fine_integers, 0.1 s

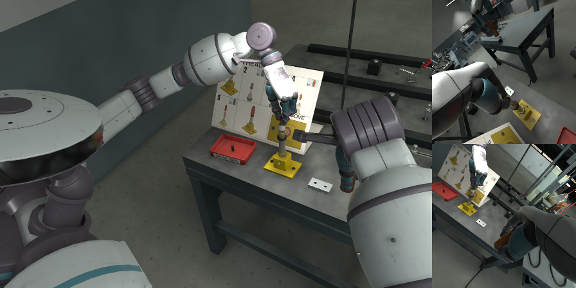R 663 -224 300, 0 0 -100, 90 44 0, 19, tips 22 38 153, 29 81 155, 6 75 155. L 792 110 220, 0 0 -100, 12 99 0, 0, tips 21 -44 153, 24 -73 155, 9 -56 79. Camera 199 -498 849, 38 67 -64, 80 -59 -14
66346,-22360,30047,16615,26618,-36,1932,2181,3845,15316,2936,8144,15538,567,7489,15477,79180,11000,21981,-1838,-31346,50,0,2130,-4426,15301,2429,-7261,15497,875,-5552,7898

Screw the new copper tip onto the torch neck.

66333,-22371,30087,16617,26620,-29,407,2282,5045,14917,2920,7054,15196,606,7298,15367,79169,11029,21998,-1819,-31334,9,297,2127,-4123,15302,2426,-7567,15500,874,-5555,7888
